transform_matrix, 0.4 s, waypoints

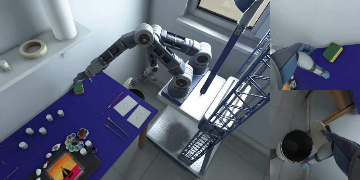R 539 75 559, -4 -6 -100, 61 79 -8, 81, tips 13 -11 103, 23 122 80, 4 129 85, -13 128 73. L 720 521 872, 12 4 -99, -68 -72 -11, 81, tips 13 10 103, 18 -89 104, 3 -89 105, -11 -90 102. Camera 2 882 1796, 36 -47 -81, -77 -64 3
right matrix: -0.795 0.606 -0.043 0.539 0.607 0.792 -0.062 0.075 -0.003 -0.075 -0.997 0.559; gripper: 0.081; thumb: 0.013 -0.011 0.103; index: 0.023 0.122 0.080; middle: 0.004 0.129 0.085; ring: -0.013 0.128 0.073
left matrix: 0.723 -0.680 0.118 0.720 -0.688 -0.724 0.042 0.521 0.057 -0.112 -0.992 0.872; gripper: 0.081; thumb: 0.013 0.010 0.103; index: 0.018 -0.089 0.104; middle: 0.003 -0.089 0.105; ring: -0.011 -0.090 0.102

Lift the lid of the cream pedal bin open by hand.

right matrix: -0.794 0.606 -0.042 0.613 0.608 0.792 -0.061 0.102 -0.003 -0.074 -0.997 0.585; thumb: 0.013 -0.010 0.103; middle: 0.004 0.130 0.085; ring: -0.022 0.116 0.087
left matrix: 0.828 -0.544 0.137 0.781 -0.556 -0.828 0.069 0.535 0.076 -0.133 -0.988 0.819
